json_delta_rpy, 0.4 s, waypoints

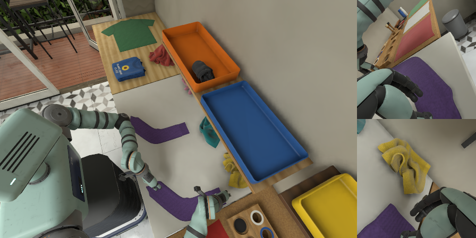R 622 -285 827, 5 0 -100, 100 -4 5, 27, tips 13 19 105, 18 59 105, 3 59 105. L 352 -106 832, 1 -3 -100, -51 86 -3, 28, tips 13 -19 105, 18 -59 105, 4 -60 105. Base. Camera 403 -276 1696, 21 46 -86, 91 -40 1

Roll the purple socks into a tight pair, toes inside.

{"right": {"position": {"x": 4.2, "y": 1.4, "z": -33.0}, "rotation": {"roll": -0.1, "pitch": 1.6, "yaw": 0.0}, "grip": 0.32, "thumb": {"thumb_x": -0.1, "thumb_y": 0.2, "thumb_z": 0.0}, "index": {"index_x": 0.0, "index_y": -0.5, "index_z": 0.0}, "middle": {"middle_x": 0.0, "middle_y": -0.6, "middle_z": 0.0}}, "left": {"position": {"x": 3.2, "y": -8.9, "z": -35.7}, "rotation": {"roll": 0.1, "pitch": 0.1, "yaw": -0.3}, "grip": 0.35, "thumb": {"thumb_x": 0.1, "thumb_y": 0.0, "thumb_z": 0.0}, "index": {"index_x": 0.0, "index_y": 0.1, "index_z": 0.0}, "middle": {"middle_x": 0.0, "middle_y": 0.2, "middle_z": -0.1}}, "base": {"forward": 0.1, "left": 0.0, "turn_left": 0.0}}
